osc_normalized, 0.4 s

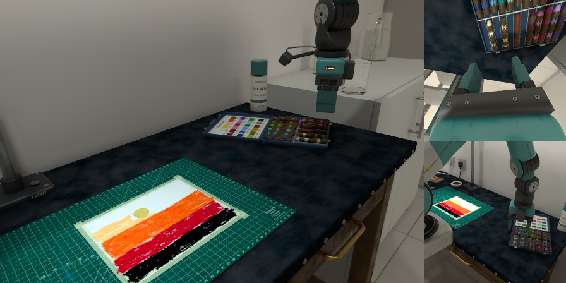R 593 -221 106, 0 0 -100, 48 -88 0, 60. Camera 249 411 315, 70 -59 -40, -66 -75 -4

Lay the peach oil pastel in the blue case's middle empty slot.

[-0.011, 0.002, 0.011, 0.000, 0.000, 0.000, -0.27]
